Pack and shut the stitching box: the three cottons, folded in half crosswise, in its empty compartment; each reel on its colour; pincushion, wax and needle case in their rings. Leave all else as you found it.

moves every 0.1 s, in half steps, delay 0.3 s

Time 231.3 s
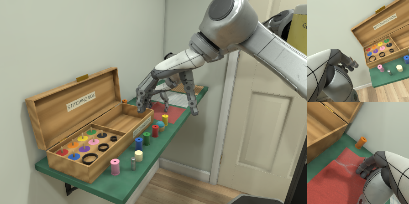C523 R505622512499600500409499542076t511503633i525597635m506595635r489597632e584559569 L508556371500600500599500484104t509510633i525388635m506387635r489387631e585541304

R500502503m500513500
Ri500499500m500513500
Rt500497500i499501500m500513500r500503500
Rt500498500i499500500m500510500r500502500
Rt499495500i500504500m500512500r500505500
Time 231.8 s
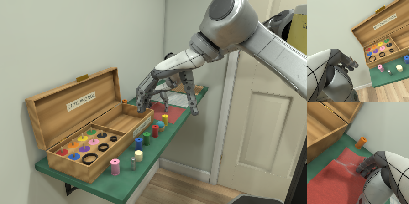C523 R505622511499600500409499542082t511503634i525601635m506602635r489599632e584559569 L508556371500600500599500484104t509510633i525388635m506387635r489387631e585541304

Rt500498500i500502500m500508500r500502500
Rt499496499i500504500m500511499r500505500
Rt500498500m500508499r500503500
Rt499496500i500504500m500508499r500504500
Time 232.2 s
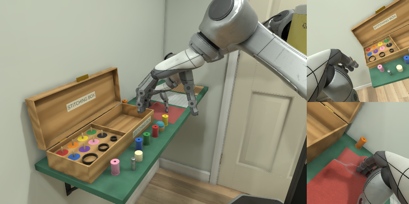C523 R505622511499600500409499542091t510498634i525604635m506609635r489604632e584559569 L508556371500600500599500484104t509510633i525388635m506387635r489387631e585541304

R500502503
R499502504m501502500
Rt500498499m501499500
R502504504t500502500i500498500m500496501r500498500
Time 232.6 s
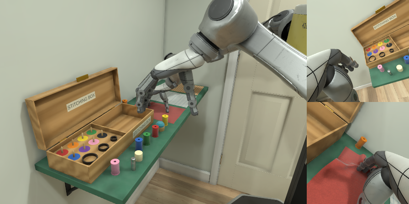C523 R505622512500600500409500542100t510496634i525608635m506617634r489608632e584559569 L508556371500600500599500484104t509510633i525388635m506387635r489387631e585541304

Rt500508501i500495501m500494501r500496500
Rt500513502i500493501m500492501
Rt500509501i500495501
Rt500503500i500498500m500495501r500499500
Rt499502500r500498500
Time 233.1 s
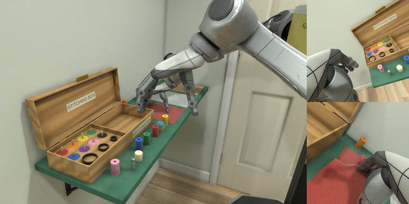C523 R504622512499600500409499542097t510497634i525606636m507615635r489606632e584559569 L508556371500600500599500484104t509510633i525388635m506387635r489387631e585541304

Rt499500500 Lt500499500i500501500m500501500r500501500
R503500502 L500500510
R503494502r500499500 L499502522500502500500t500498500i500501500
R503486502t499499500i500501500r500500499 L496506538500504500500i500501500m500502500r500502500
R504476505t499496499i500503500m500499500r500504500 L494508551500506500500t500498500i500502500m500501500r500501500
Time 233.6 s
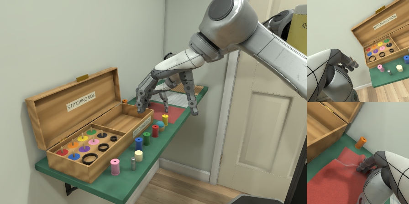C523 R504622512499600500409499542093t510499634i525604636m507613635r489603632e584559569 L508556371500600500599500484104t509509633i525389635m506388635r489387631e585541304

R507476508m500497500 L493510562500506500500t500498500i500503500m500504500r500504500
R509480512498498499500t500501500i500498500m500499500r500501500 L491514571500508500500t500494501i500503501m500501500r500506500
R511486516498496499500t500499500i500501500r500501500 L489516577502508501500t500498500i500501500r500501500
R511490518500494500500t500502500i500498500m500497500r500498500 L488514579500508503500t500497500i500503500m500503500r500501500
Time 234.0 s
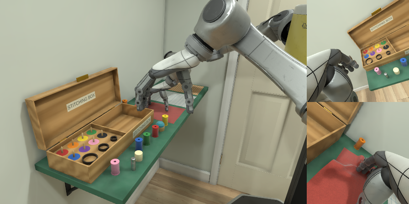C523 R505618513500600500409500542094t510497634i525606636m507610635r489605631e584557570 L506558380501600500598499480100t509507633i525391635m506389635r489389631e577544309

R511496518500494500500t500503500i500497500m500496500r500497500 L489514577499508502500t500497500i500504500m500505500r500504500
R511496521500494500500m500495500r500496500 L489516577500508500500i500504500m500505500
R513496520500494500500t501503500i500497500m500495500r500497500 L489516577502508501500t501496500i500505500m500505500r500505500
R511496518500496500500t500504500i500499500m500499500r500496500 L489514577502508501500t500495500i500502500m500501500r500505500
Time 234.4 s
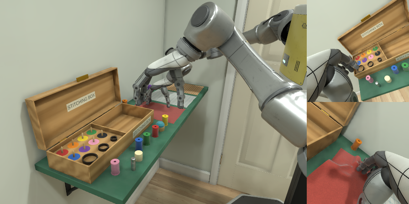C523 R506616516500600500408500539091t510498634i525604636m507607635r489605632e587554574 L503562396500600500597500475092t510503634i525395635m506393635r489393631e565549320

R511498518500496500500t500515501i499493501m500497500 L490516576500508500500t501484501i500508501m500505500
R511498518500494500500t500500499i500500499m500498500r500499500 L490516576500510500500t500499500i500502500m500502500r500501500
R511498518500494500500t500499499i500499499m500495500r500497500 L489516577502508501500t500500499i500503500m500505500r500503500
R511498516500496500500t500498499i500499499m500495500 L489516577502508501500t500499500i500499500m500501500r500505500
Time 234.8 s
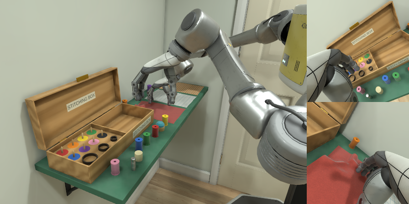C523 R509616520500600500407500536082t511503634i525601636m507602636r489600631e590552578 L500565412500600500595499469082t511497634i525400636m506398635r489400631e555554332

R509500514500496500500t500503500i500495500m500495500r500496500 L490516576502508501500t501485499i500506500m500504500
R507502510t500508501i500495501m500498500r500495500 L489516574502508501500t500499500i500500499m500502500r500501500
R507504508500498500500t500501500i500499500r500499500 L489516574502508501500t500501500i500502500m500505500r500503500
R507506508500498500500t500502500i500497500m500497500r500498500 L489514574502508501500t500503500i500504500m500505500r500505500
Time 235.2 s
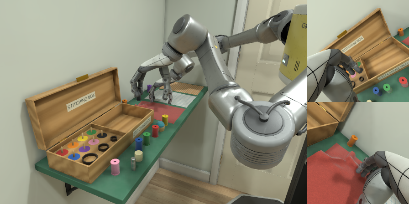C523 R510616524500600500405500532074t511506634i525597635m507596635r489597631e593551581 L498569429501600499593499463072t512491634i525403636m506402635r489404631e547557345

R506506509500498500500t500501500i500496500m500495500r500497500 L489514577502508501500t500497500m500505500r500505500
R504506508500498500500t500505500i500498500m500498500r500495500 L489516577500508503500i500504500m500505500r500505500
R505508506500498500500t501516499i500492500m500496500r500496500 L489516574500508503500t501496500i500504500m500505500r500505500
R506508505500498500500t500500499i500499500m500498500r500499500 L489514574502508501500t501496500i500505500m500505500
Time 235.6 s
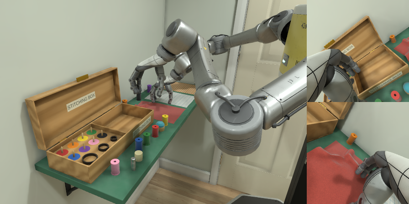C523 R511617526500600500405500530067t512510634i525593636m507593636r489594631e595550582 L495573445501600500591499458064t512488634i525409636m506408635r489409631e542559359

R506506505t500499500i500497500m500496500r500498500 L488518572502508501500i500505500m500505500r500504500
R504504505500498500500m500497500r500497500 L488520572502508501500t500496500m500501500r500504500
L488526569502506501500t501486498i500508499m500504499r500504500
R502500501r500499500 L486532567502506501500t500499500i500502500m500502500r500501500
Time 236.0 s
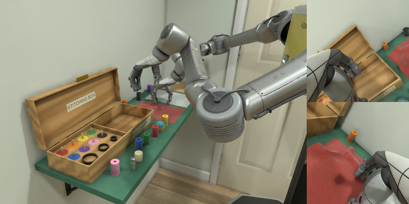C523 R512619527500600500404500529055t513517634i525588636m506589636r489589631e596551583 L492577462500600499588499452053t513483634i525414636m506414635r489414631e538559373

L487538563t500501500i500504500m500505500r500504500
L487538563502504501500t500501501m500504500
L487540563t500497500i500505500m500505500r500505500
L485540562502504501500t501496500m500504500e503500555
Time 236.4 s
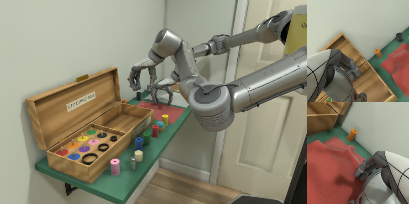C523 R512620528501600500404501528055t513515634i525587636m506587636r489587631e597551583 L489583477501600499586499448042t514477634i525419635m506418635r489418631e537560386

L485540562502504501500t501496500i500504500m500504500r500504500e503498555
L485540562503504502500t500499500i500501500m501500500
L489546554t501489498i500507498m500503499r500503500
L489550544502502501500t500499500i500502500m500502500
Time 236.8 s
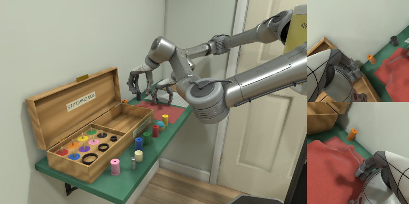C523 R512620528501600500404501528055t513515634i525587636m506587636r489587631e597550583 L485592491501600499584499446035t514475634i525424635m506424635r489424631e538560398

L491560528502502501500t499500500m500500501
L495570514t500490498i499506499m500503500
L495568504t500500501i501500500m500502500
L496558499t499503501i501497500m500501500r500499500
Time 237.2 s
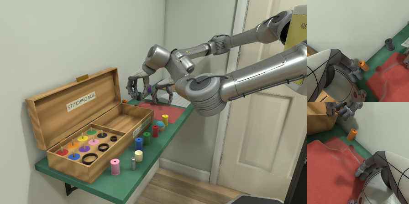C523 R512620528501600500404501528055t513515634i525587636m506587636r489587631e597551583 L482602503501600499583499444026t515470633i525429635m506426635r489427631e541562409

L498544499i501496501r499500500
L501528498
L500514497
hold
